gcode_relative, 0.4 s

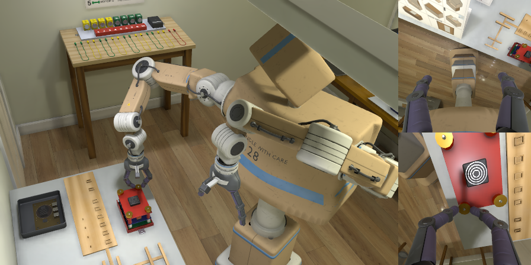R 201 -481 918, -1 1 -100, 76 -65 -1, 20, tips 0 -19 146, 0 18 146. L 284 -21 1233, 0 0 -100, 0 -100 0, 126, tips 0 75 146, 0 -74 147. Base. Camera 915 409 2095, -60 -50 -62, -67 74 5

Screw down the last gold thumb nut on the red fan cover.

T1 G91 G1 X2.0 Y-6.2 Z38.8 A-0.4 B-0.1 C13.7 S60.0
T1 M100 (thumb) 0.0 -26.1 0.5
T1 M100 (index) 0.0 26.9 0.5
